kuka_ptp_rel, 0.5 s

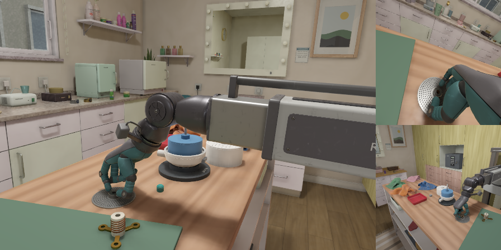R joints 1 92 76 2 -57 21, 716 22 5, 0 26 -97, 95 -31 -8, 12, tips 18 25 104, 18 70 106, 7 33 75, -8 29 68, -17 30 59. Torso joints 554. Base. Camera 368 434 284, 39 -90 -22, -92 -40 3

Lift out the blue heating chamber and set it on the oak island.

PTP_REL {A1 1.58, A2 3.56, A3 -2.9, A4 0.95, A5 -3.63, A6 -1.63}
GRIP(17.6)
SET_thumb({thumb_x -0.9, thumb_y -2.9, thumb_z 0.0})
SET_index({index_x -0.9, index_y 2.8, index_z -0.7})
SET_middle({middle_x -0.2, middle_y 1.0, middle_z 7.0})
SET_ring({ring_x -1.2, ring_y 3.5, ring_z 6.6})
SET_little({little_x 0.1, little_y 0.8, little_z 9.1})
